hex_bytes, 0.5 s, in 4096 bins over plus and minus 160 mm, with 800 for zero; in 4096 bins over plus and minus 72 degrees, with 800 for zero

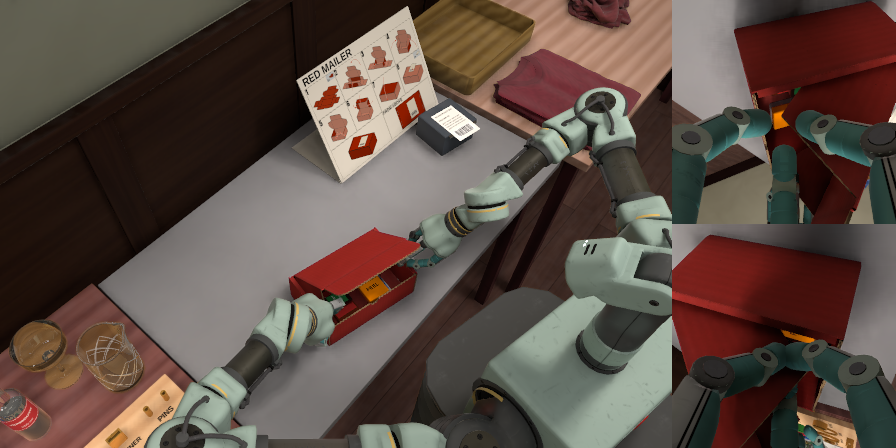R 151 1075 695, -58 81 -1, 11 7 -99, 1, tips 0 -5 146, 6 4 146, -12 8 148. L -25 1056 547, 26 83 50, -87 -3 50, 21, tips 0 18 146, 16 -9 147, -16 -9 147. Base. Camera 1185, 0 81 59, 100 0 0

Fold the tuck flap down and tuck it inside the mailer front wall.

7F9806803800800800FB980080080080080080080080080095F8A84568E69037D1DA8800800800800800800800800800800800800
